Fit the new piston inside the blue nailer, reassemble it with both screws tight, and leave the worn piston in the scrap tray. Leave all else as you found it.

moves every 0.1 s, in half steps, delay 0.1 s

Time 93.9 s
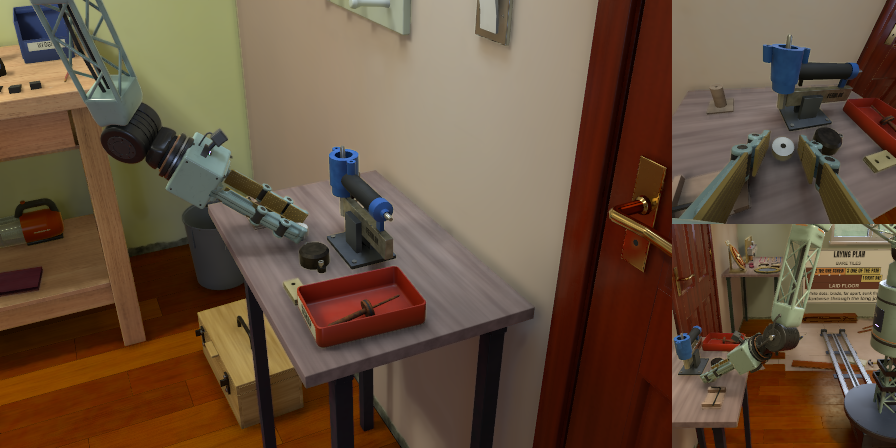C529 R476658540582557501501500400053e385503494

hold
hold
hold
hold
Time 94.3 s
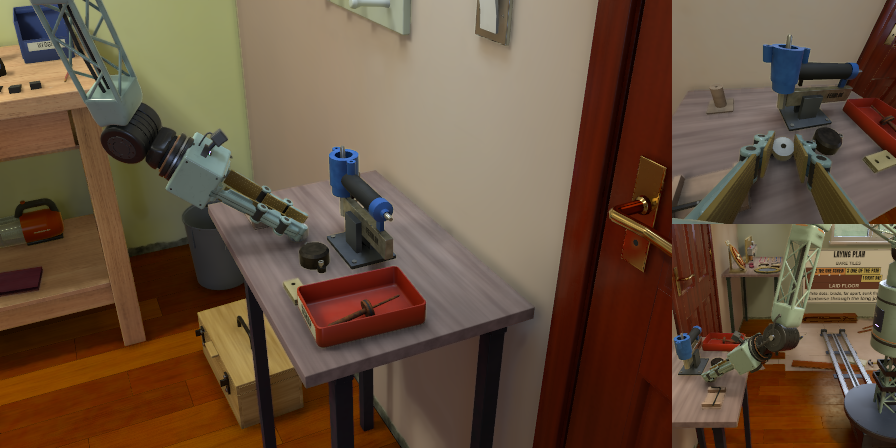C529 R476658540582557501501500400036e385503494

R500496500
R500490500
R500478500
R500468500
R498468499
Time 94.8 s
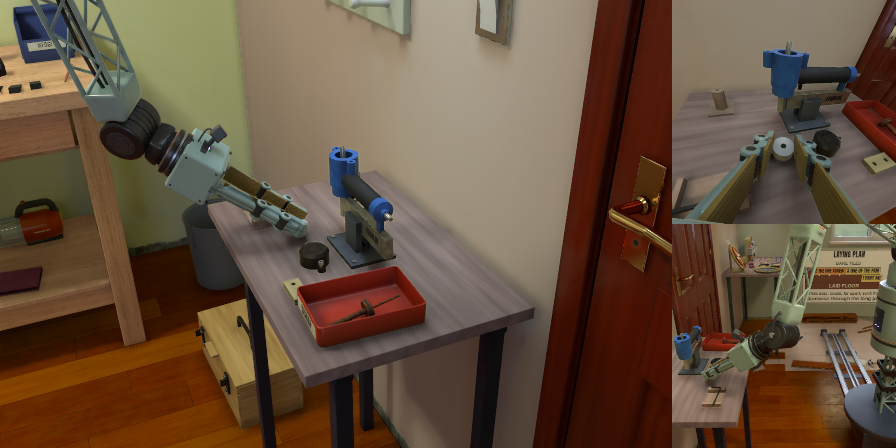C529 R476654540582557501501500400036e385499493

R500474500
R500486500
hold
hold
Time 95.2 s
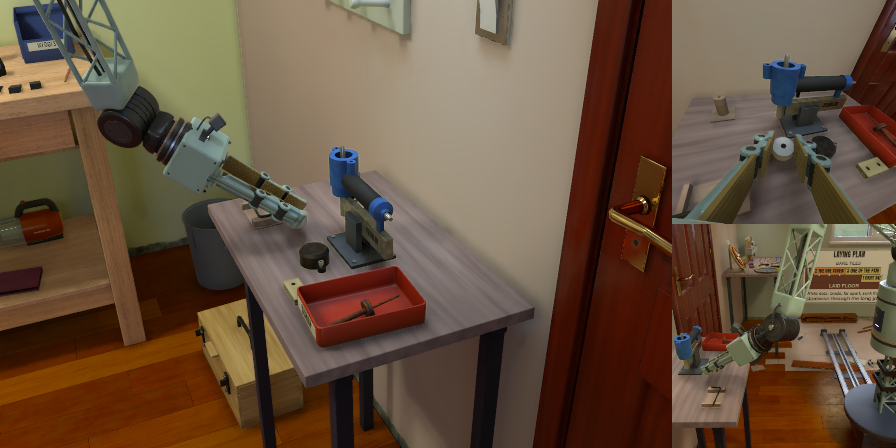C529 R475651540582557501501500400036e384496492

hold
hold
R501484498
R502466496
R502436494
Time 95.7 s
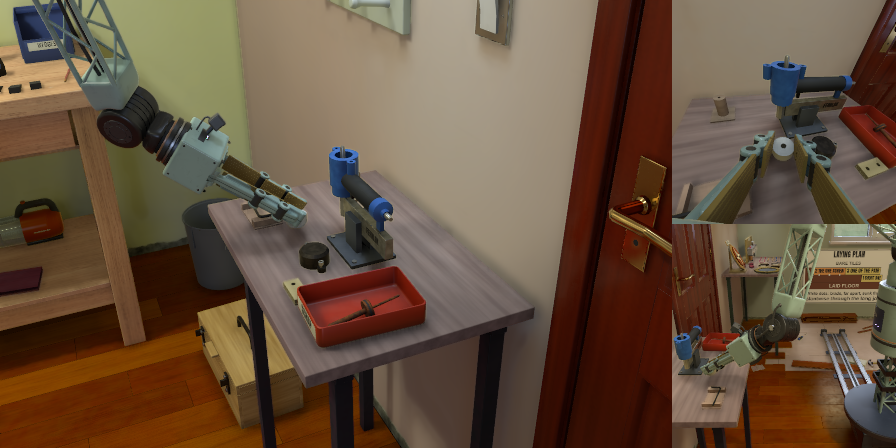C529 R476649539582557501501500400036e384494491

R505414493
R506398492499502502500
R511394494
R528402501
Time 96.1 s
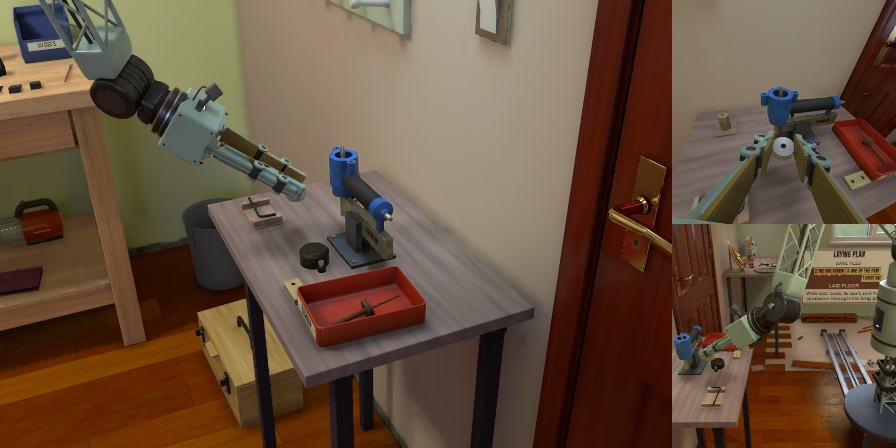C529 R477630538582557502502501400036e382477483

R547414507
R566434514
R574448520
R570470520
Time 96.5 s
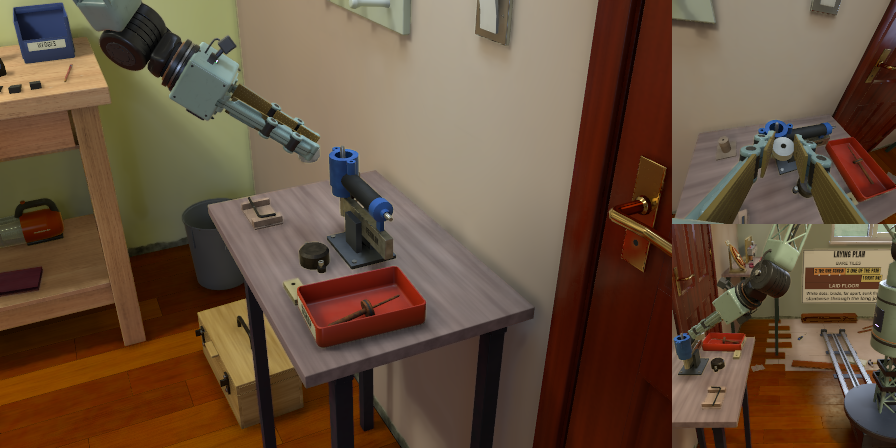C529 R487614540581558500500500400036e386471476

R557486519
R538498514
R521504511
R507504505
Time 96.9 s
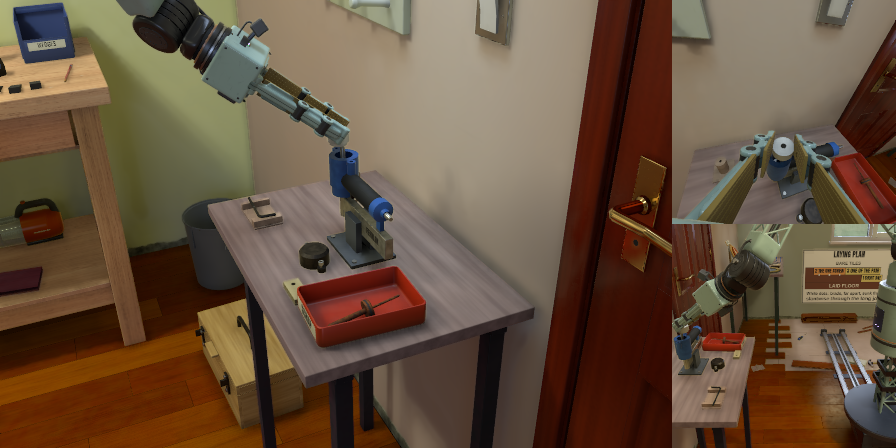C529 R498611543581558500500500400036e390473476

R502502501
hold
hold
R500508500499500502500
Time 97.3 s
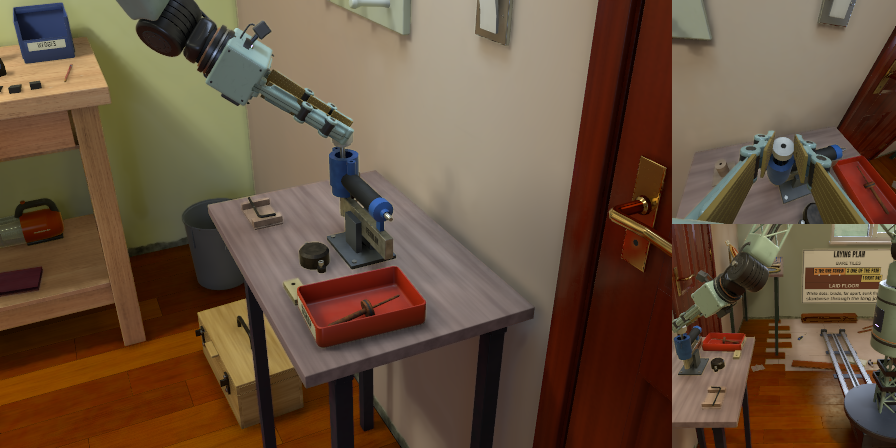C529 R498611544582557501501500400036e390474476

R500514500
R502518501499500502500
R502516501
R500516500
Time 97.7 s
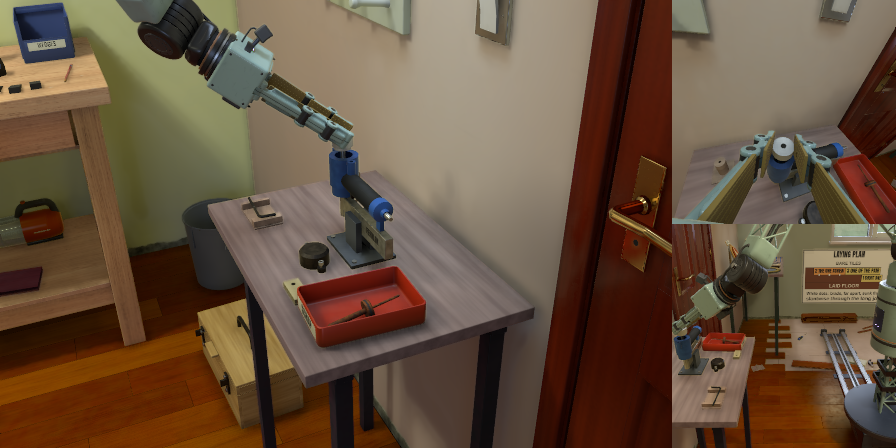C529 R499614544581558500501500400036e391476477

R500514500
R499510502
R499506502
R500502500
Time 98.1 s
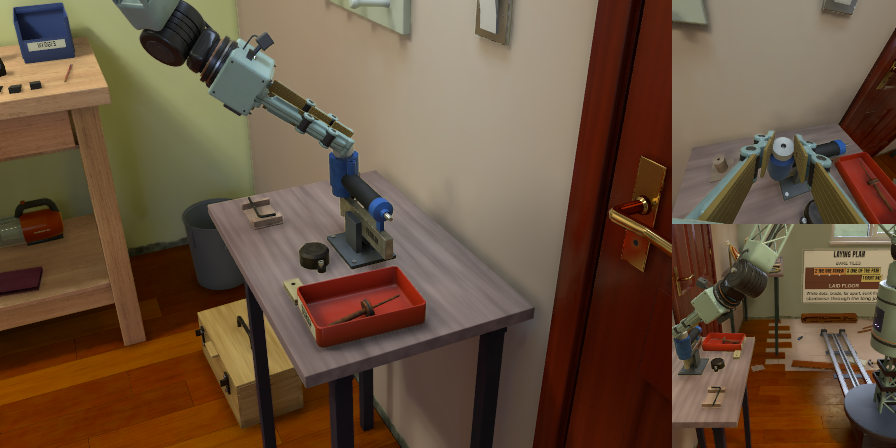C529 R499617544581558500501500400036e392477478

R503502499
hold
R502502501
R500506500
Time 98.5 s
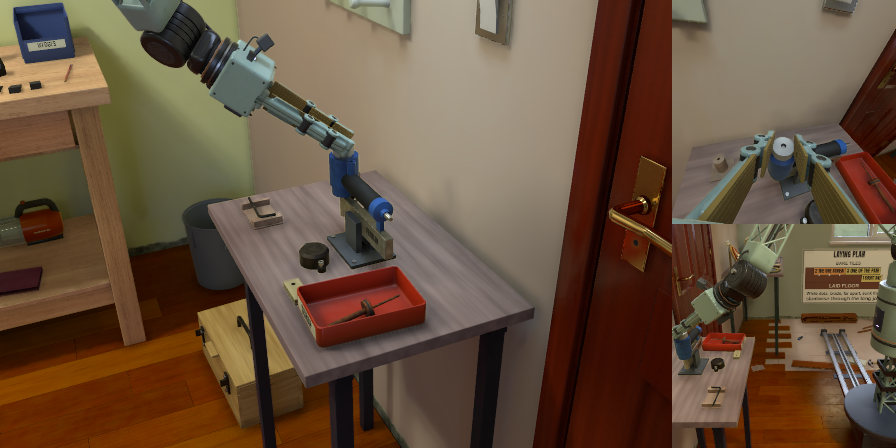C529 R499617544581558500501500400036e392478478

R500508500
R500506500
hold
hold
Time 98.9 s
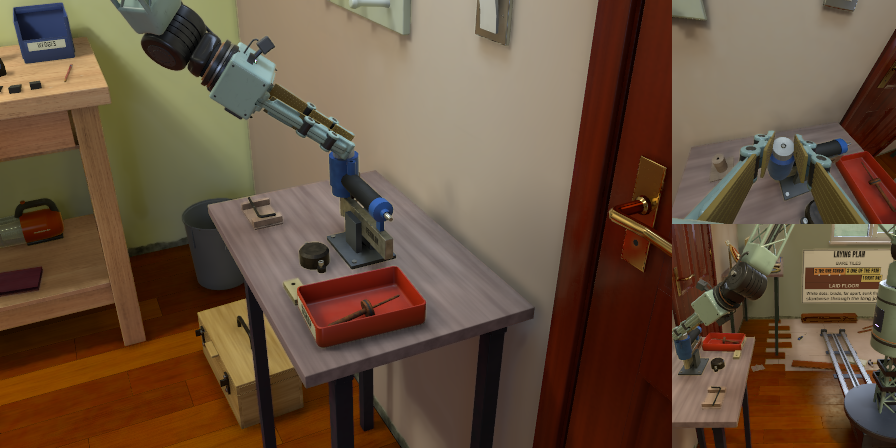C529 R499618544582558501501500400036e392478478

hold
R500502500502500501514
hold
hold
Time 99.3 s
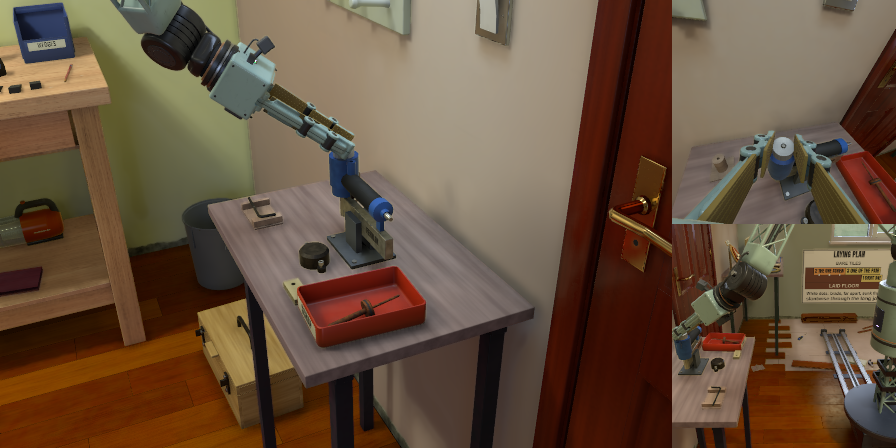C529 R499618544581558501501501400036e392478478

R500502500
hold
hold
R498496499
R496486500
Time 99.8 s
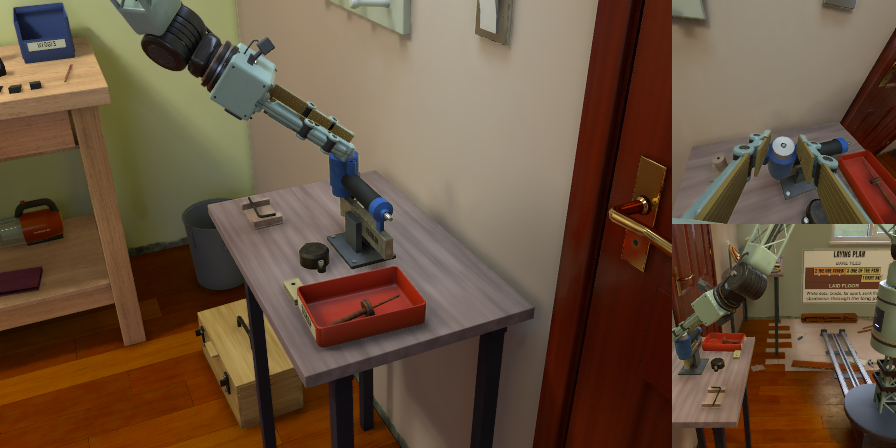C529 R499619544581558501501500400050e392478478

R488478493500496500500
R475474481499492497500
R464482461500486496500
R453500446500478496500
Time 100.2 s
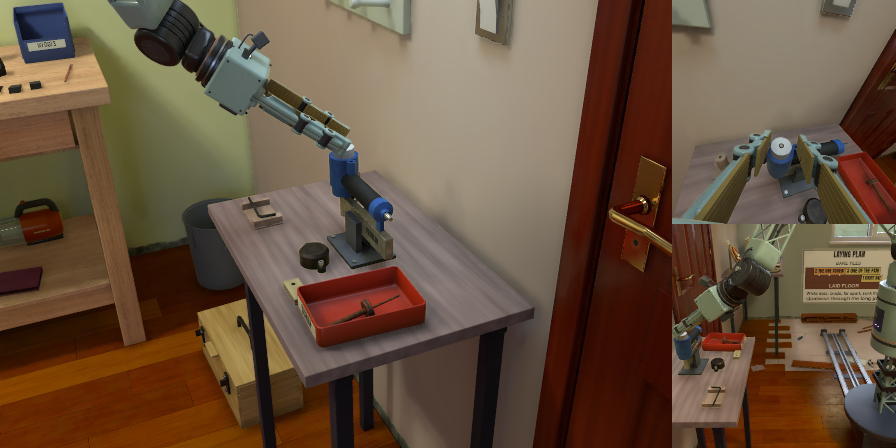C529 R495614541582557504505500400050e389471474

R452522432500474494540
R456546430502474494540
R466572436502478496540
R481592442499480497536
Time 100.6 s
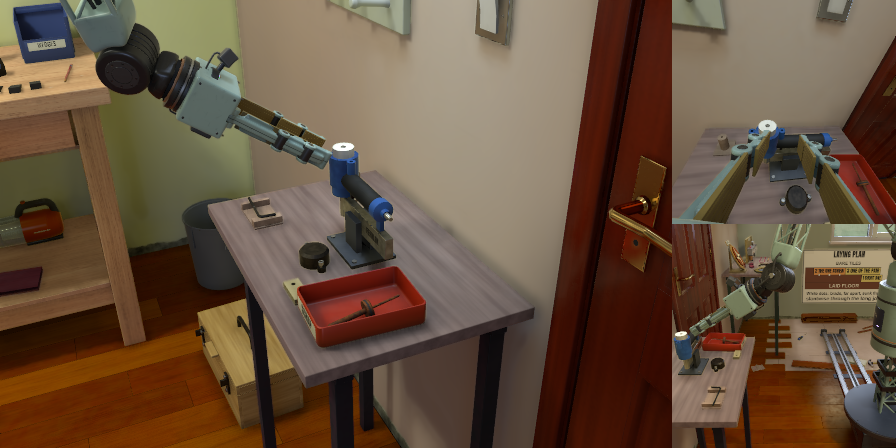C529 R485620528582553521524501403067e392468470

R490604450499482497500
R495606455500484496500
R495598465502486496500
R498584480501490498500
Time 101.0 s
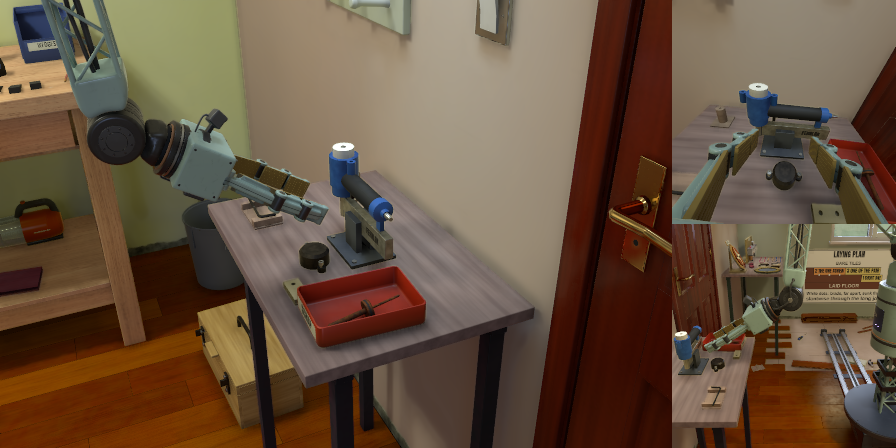C529 R483641518580551531536500407096e404484474

R498566488500492500500
R500544496
R501524498500498500500
R500510500
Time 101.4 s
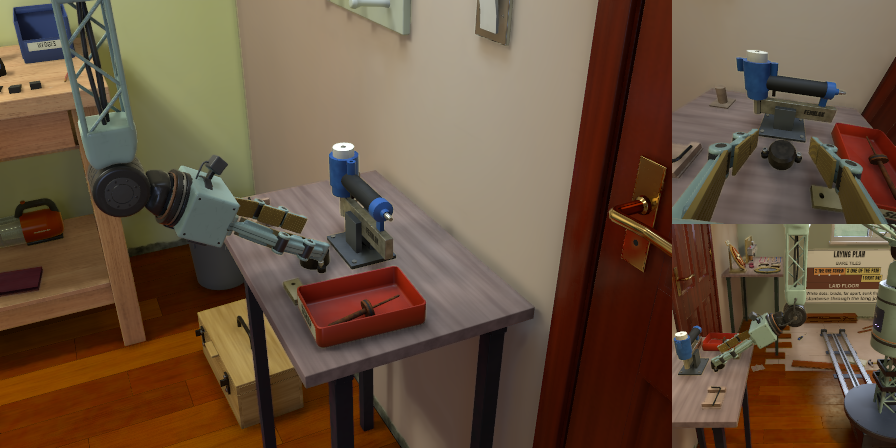C529 R483653515579550535540500408096e409494476

hold
hold
hold
hold
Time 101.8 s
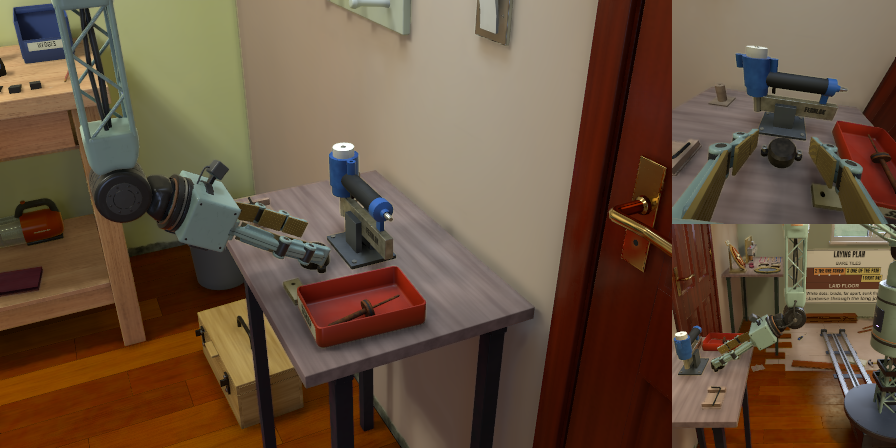C529 R483654515579550535541500409096e409494476

R502508501
R506516502
R507526505
R507528505
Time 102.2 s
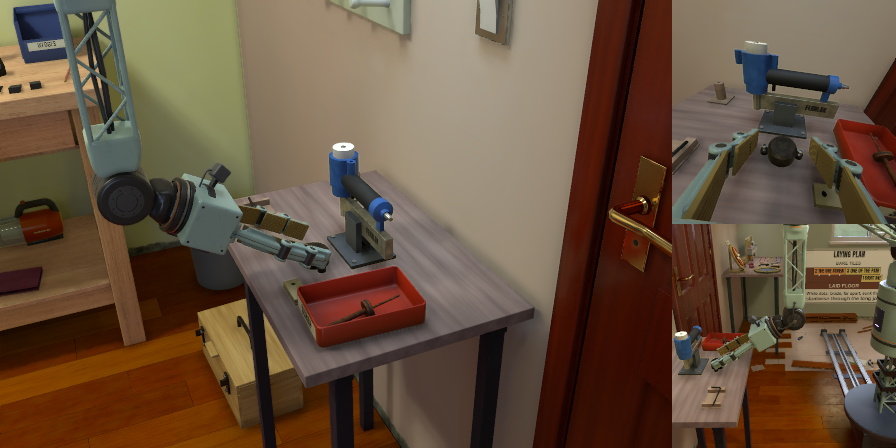C529 R484657516579550535540500409096e410497477

R506524502
R502516501
hold
hold
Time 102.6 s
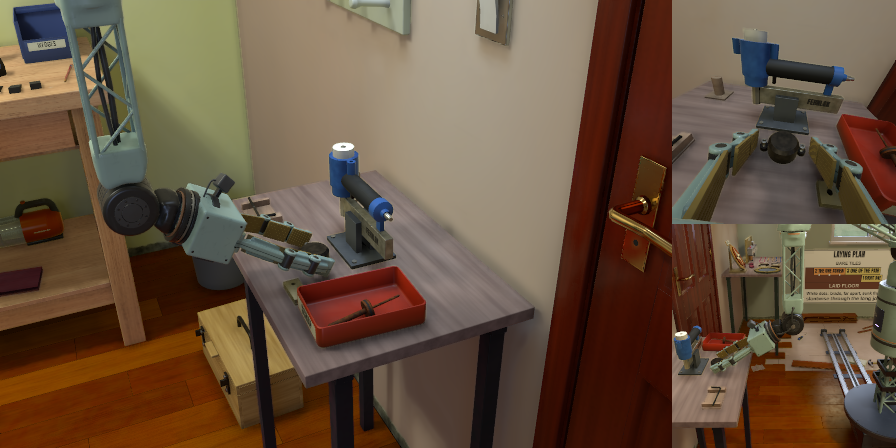C529 R484661516579550535541500409096e411501478

R501500498500500500479
hold
hold
hold
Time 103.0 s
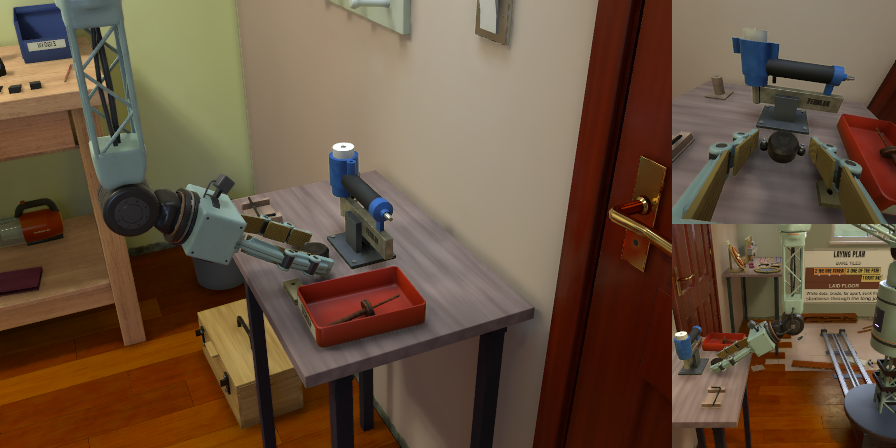C529 R484660516579550535540500409084e411501478

hold
hold
hold
R499496502
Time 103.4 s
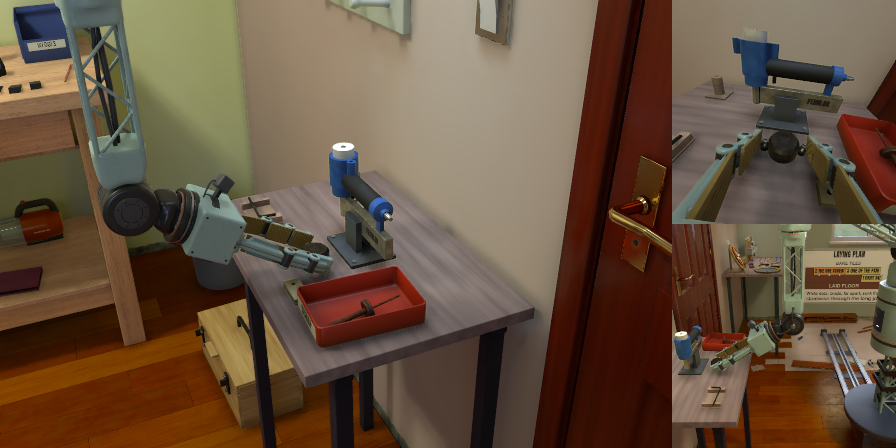C529 R484660516579550535541500409083e411501478

R499488502
R500474500
R500462500
R500462500
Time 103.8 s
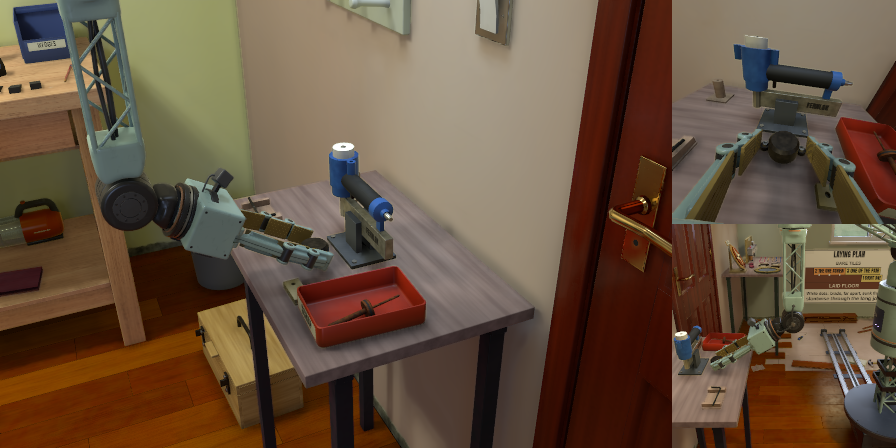C529 R484656516579550535541500409083e410496477

R502470501
R502482501
hold
hold
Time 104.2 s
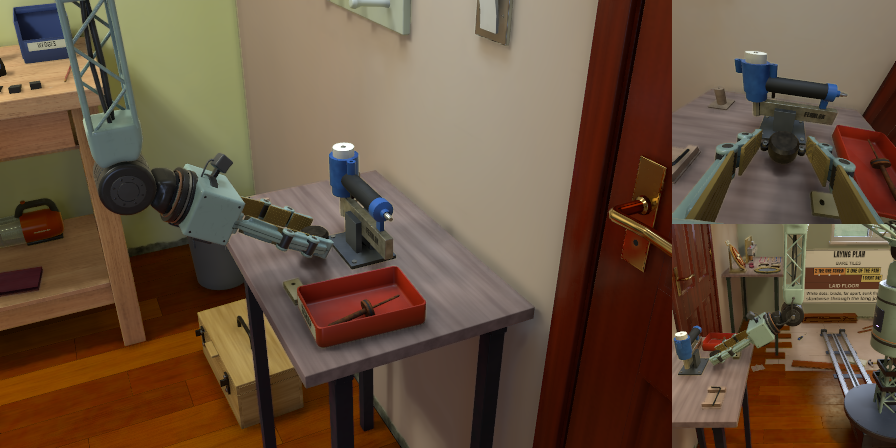C529 R484652516579550535541500409083e409492475

hold
hold
R498486504
R497468507
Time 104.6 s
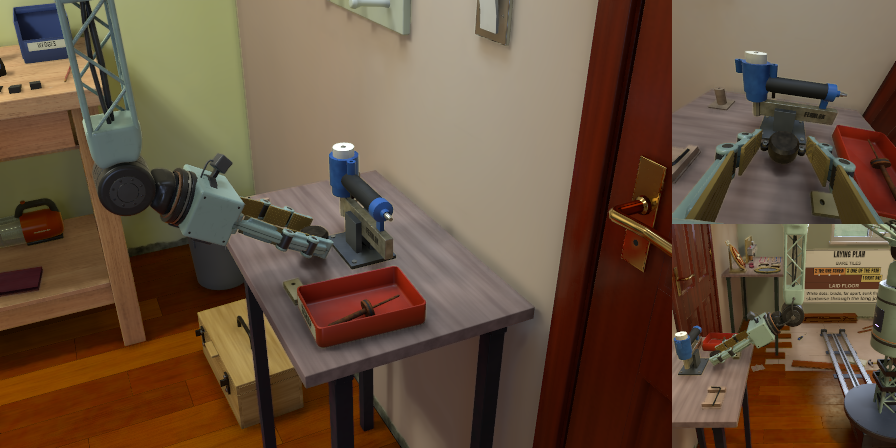C529 R484651517579550535541500409083e409492475

R495440513
R493418517
R492402520
R492396525
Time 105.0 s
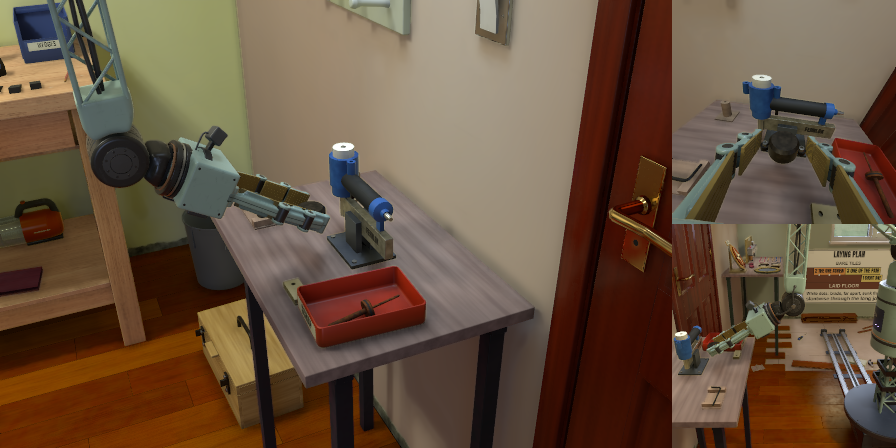C529 R483635520579550535541500409083e402477471

R501402535500502500500
R511412546
R529428560
R541438569501500498500
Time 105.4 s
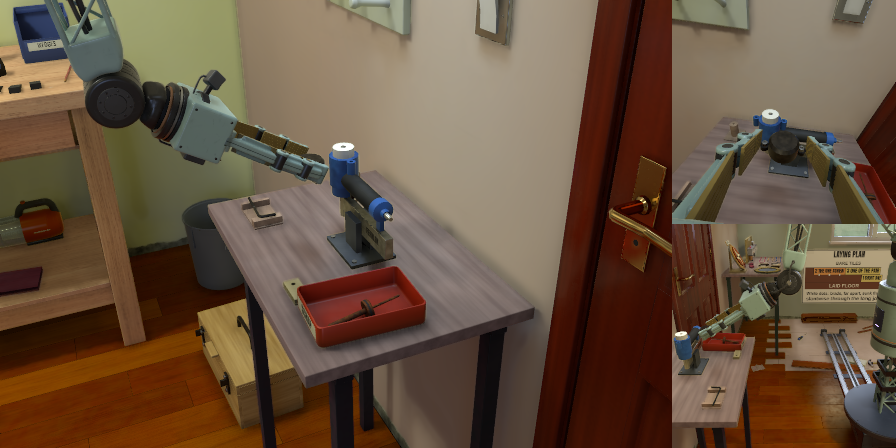C529 R485617529579550534539500408083e395464466

R548456568
R550470558
R547492539
R538506522503500499500
